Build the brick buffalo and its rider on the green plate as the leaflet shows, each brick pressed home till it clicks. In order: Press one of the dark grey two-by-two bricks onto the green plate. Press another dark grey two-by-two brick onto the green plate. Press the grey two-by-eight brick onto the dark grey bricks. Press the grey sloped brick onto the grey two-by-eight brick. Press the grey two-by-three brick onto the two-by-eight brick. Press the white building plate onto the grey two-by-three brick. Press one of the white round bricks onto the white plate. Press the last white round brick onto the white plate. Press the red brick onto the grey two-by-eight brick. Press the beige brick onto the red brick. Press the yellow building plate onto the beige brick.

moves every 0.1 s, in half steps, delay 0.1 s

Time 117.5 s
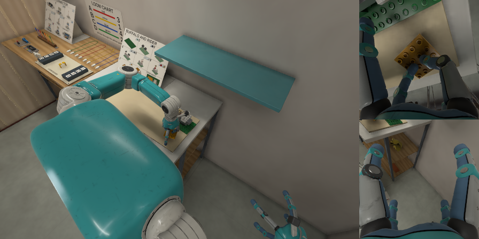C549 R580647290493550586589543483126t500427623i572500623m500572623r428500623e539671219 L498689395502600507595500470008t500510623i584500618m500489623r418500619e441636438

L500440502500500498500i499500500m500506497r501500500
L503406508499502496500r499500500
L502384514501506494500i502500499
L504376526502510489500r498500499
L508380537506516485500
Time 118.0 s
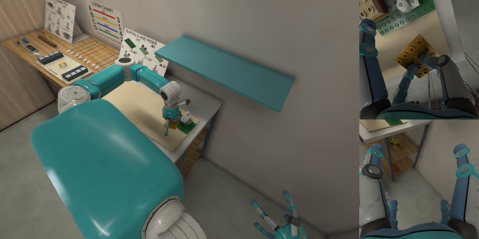C549 R580647290493550586589543483126t500427623i572500623m500572623r428500623e539671219 L499668398506600508594497467008t500510623i582500619m500489623r417500619e441626440

L513400551509520480500
L514424562511524482500
L517460568507524495500
L519492568503524508500
L521532563497522519500
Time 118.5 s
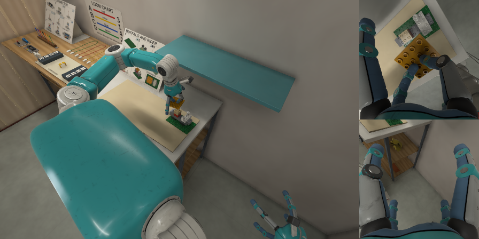C549 R580647290493550586589543483126t500427623i572500623m500572623r428500623e539671219 L503648413518598511585490449008t500510623i583500618m500489623r417500618e433613444

L518562558494520523500i501500499r499500500
L513586542493516519500
L507592527496512513500
L502578514
L501556506r498500499
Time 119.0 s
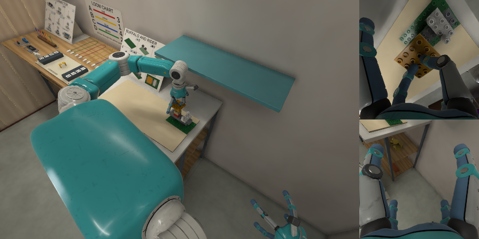C549 R580647290493550586589543483126t500427623i572500623m500572623r428500623e539671219 L506668425503600505577500437008t500510623i583500617m500489623r416500618e435621443

L500530500500500500500
hold
Lr497500497
hold
hold
L498500500
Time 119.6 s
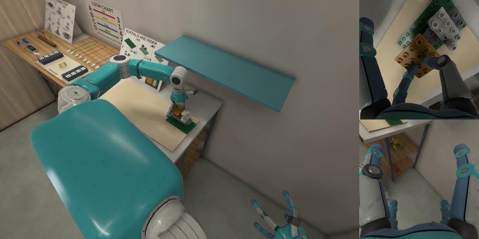C549 R580647290493550586589543483126t500427623i572500623m500572623r428500623e539671219 L507674426503600505577500436008t500510623i584500617m500489623r414500617e435625443

L498504500
L498506500
L500506500
L500508500
L498512500
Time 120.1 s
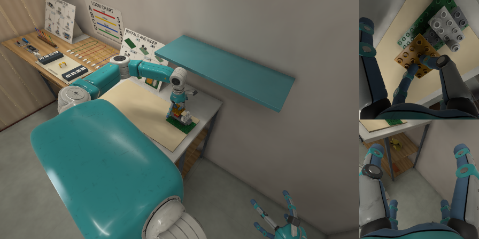C549 R580647290493550586589543483126t500427623i572500623m500572623r428500623e539671219 L506675426503600505577500437008t500510623i584500617m500489623r415500617e435625443

L498516500i499500501m500507497
L498520500t500494497i497500502m500510495r497500498
Lt500492496i496500502m500512494r499500499
Lt500491495i495500503m500514492
Lt500489494i495500503m500517491
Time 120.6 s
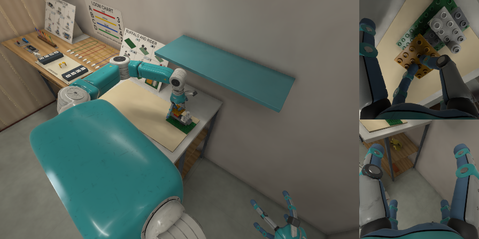C549 R580647290493550587589543483126t500427623i572500623m500572623r428500623e539671219 L506676426504600505577500436008t500510622i582500619m500489622r414500617e434626443

Li496500502m500517490r499500500
Lr496500498
L498506500t500493496i504500498m500512494
L498498500500500500500t500501499i513500492m500502498r496500497
L498496500t500507501i514500492m500494501r492500494
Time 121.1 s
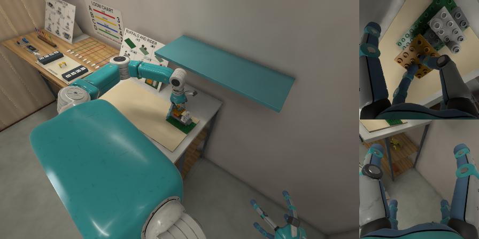C549 R580647290493550586589543483126t500427623i572500623m500572623r428500623e539671219 L506676426504600505577500436008t500510622i577500621m500489622r415500617e434626443

L500494500t500508501i511500493m500493501
L500482498t500508501i509500493m500491501r492500494
L499470494502500498500i507500494m500496501r496500497
L497464480504500487500t500501500r497500497
L494464463508500476500t500499500r497500497
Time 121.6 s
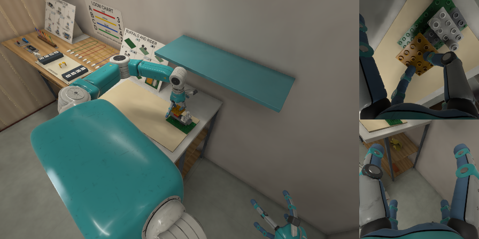C549 R580647290493550586589543483126t500427623i572500623m500572623r428500623e539671219 L506673426505600505577500437023t500519623i593500611m500482623r407500612e434624443

L490460439512500465500r497500497
L486454419511502460500r498500498
L486448403505502467500
L486448395498502478500
L490456402497502482500r496500496
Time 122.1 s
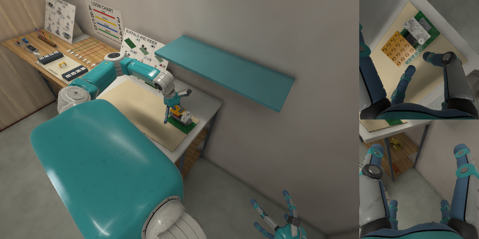C549 R580647290493550586589543483126t500427623i572500623m500572623r428500623e539671219 L504662408533593513574482435022t500518623i596500608m500482624r408500612e430622444

L490468418497502484500
L494482450
L497492482500500498500
L499498496
hold
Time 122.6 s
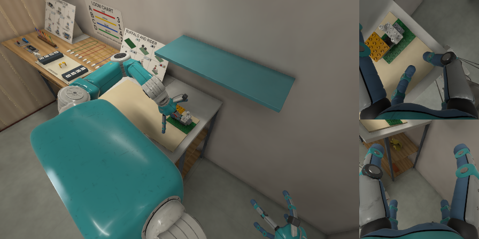C549 R580647290493550586589543483126t500427623i572500623m500572623r428500623e539671219 L503655391544589511571473435022t500518623i596500608m500482624r408500612e437621442

hold
hold
hold
hold
hold
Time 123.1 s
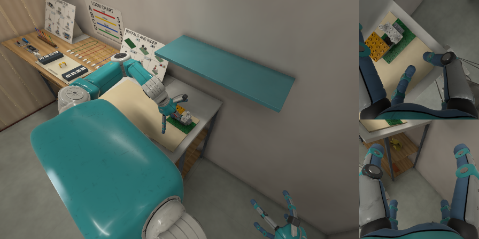C549 R580647290493550586589543483126t500427623i572500623m500572623r428500623e539671219 L503655391543589511571474435022t500518623i596500608m500482624r408500612e438621442

hold
hold
hold
hold
hold
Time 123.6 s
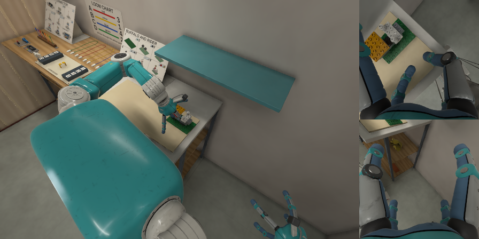C549 R580647290493550586589543483126t500427623i572500623m500572623r428500623e539671219 L503655391543589511571474435022t500518623i596500608m500482624r408500612e438621442

done
